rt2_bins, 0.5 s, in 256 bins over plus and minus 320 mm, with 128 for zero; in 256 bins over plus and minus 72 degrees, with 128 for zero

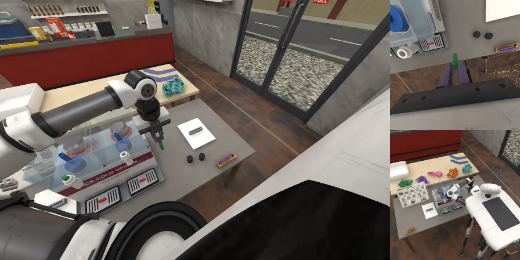R 588 -78 337, 0 0 -100, 2 -100 0, 14. Base. Camera 238 -40 741, 58 -34 -74, -51 -86 0

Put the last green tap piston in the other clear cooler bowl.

0 141 173 145 128 128 128 254 128 128 128
